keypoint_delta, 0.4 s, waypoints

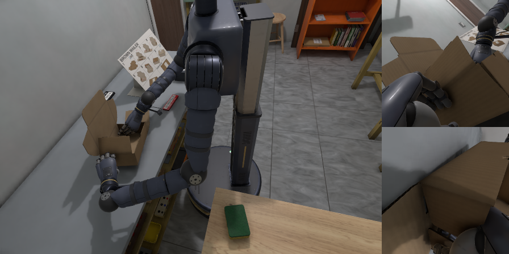R -445 795 736, -81 59 3, 2 9 -100, 0, tips 17 32 123, 24 45 123, 4 43 122, -12 47 122, -28 88 110. L -426 735 497, -31 70 64, 16 70 -69, 27, tips 15 -24 124, 20 -62 123, 4 -69 125, -13 -70 122, -28 -72 109. Base. Camera 1583, -9 73 68, 99 12 0

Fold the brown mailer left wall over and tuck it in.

R502511501498495501497495501t500523491i495491495m500499499r500500500l500501500 L509512570450514397470546435t500500500i502487502m501497500r500500500l500499500 B500500500
